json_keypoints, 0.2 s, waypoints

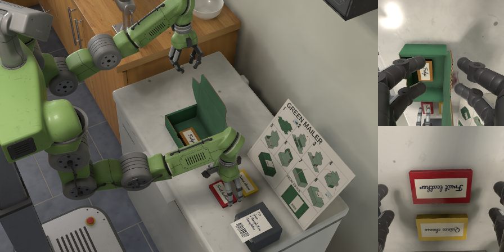R 543 -323 65, 0 0 -100, 0 100 0, 126, tips 19 -71 146, 18 71 147, -18 71 147, -18 -71 146. L 622 103 231, -1 -21 -98, 100 -4 0, 37, tips 19 27 147, 18 -26 147, -18 -26 146, -18 26 146. Base. Camera -55 -1093 1623, 31 53 -79, 88 -48 2
{"right": {"points": [542.5, -322.5, 185.0, 543.3, -395.7, 65.1, 542.9, -249.6, 64.9], "thumb": [18.9, -71.0, 146.2], "index": [18.4, 71.4, 146.9], "middle": [-18.4, 71.1, 146.7], "ring": [-18.4, -70.9, 146.2]}, "left": {"points": [623.2, 127.6, 348.3, 650.7, 101.6, 230.9, 593.7, 103.9, 230.9], "thumb": [18.5, 26.6, 146.8], "index": [18.4, -26.5, 146.8], "middle": [-18.4, -26.3, 146.5], "ring": [-18.4, 26.1, 146.3]}, "base": [0.0, 0.0, 0.000]}

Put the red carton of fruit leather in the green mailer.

{"right": {"points": [545.5, -322.2, 158.1, 546.2, -389.0, 38.2, 545.9, -255.8, 38.0], "thumb": [18.9, -62.0, 147.2], "index": [18.4, 63.4, 146.9], "middle": [-18.4, 63.1, 146.7], "ring": [-18.4, -61.9, 147.2]}, "left": {"points": [623.4, 127.4, 348.3, 651.1, 101.4, 230.9, 593.7, 103.7, 230.9], "thumb": [18.5, 26.5, 146.0], "index": [18.4, -27.2, 147.4], "middle": [-18.4, -26.6, 146.9], "ring": [-18.4, 25.9, 146.4]}, "base": [0.1, -0.1, 0.000]}
